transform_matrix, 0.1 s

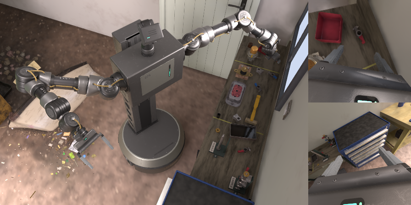R 352 -467 409, 83 20 -53, 20 -98 -6, 110. L 258 909 70, 0 58 -82, 100 -1 0, 93. Base. Camera 891 -505 1560, -46 29 -84, 57 82 -4
right matrix: 0.525 0.199 0.828 0.352 0.059 -0.978 0.198 -0.467 0.849 -0.055 -0.525 0.409; gripper: 0.110
left matrix: 0.012 1.000 0.005 0.258 0.815 -0.013 0.579 0.909 0.579 -0.003 -0.815 0.070; gripper: 0.093
base: 0.000 0.000 0.000

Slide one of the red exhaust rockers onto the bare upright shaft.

left matrix: 0.147 0.984 0.101 0.256 0.813 -0.178 0.554 0.918 0.563 0.000 -0.826 0.070
